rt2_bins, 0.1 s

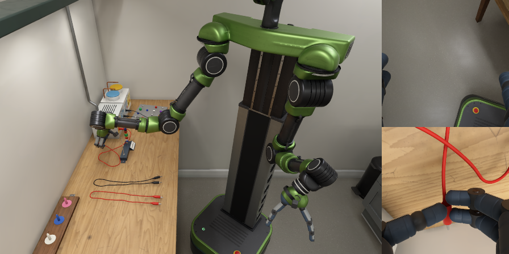R 466 -650 55, 13 -19 -97, 88 48 3, 0, tips 0 -7 125, 12 9 132, -12 11 133. L 362 360 153, 47 25 -85, 22 -96 -16, 126, tips 0 75 145, 12 -74 147, -12 -74 147. Base. Camera 1005 406 961, -64 -51 -58, -64 77 3

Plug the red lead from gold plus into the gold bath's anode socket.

0 118 122 143 122 126 129 255 128 129 127 128 128 128 128 127 128 128 128 128 128 128 128 0 128 128 128 128 128 128 128 128 128 128 128 128
